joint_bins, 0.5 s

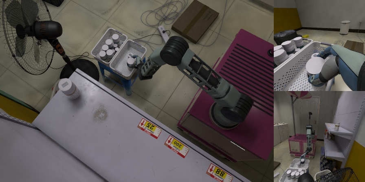R joints 89 58 6 108 46 -49 44, 239 -794 521, 16 -71 -69, -97 -23 0, 54, tips 13 5 105, 20 72 105, 5 71 105, -8 34 55, -18 33 50. Camera 788 -322 2000, -24 -20 -95, -56 83 -3

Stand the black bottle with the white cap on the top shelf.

128 128 128 128 128 128 128 112 129 149 125 127 116 127 128 118 126 129 128 124 129 128 125
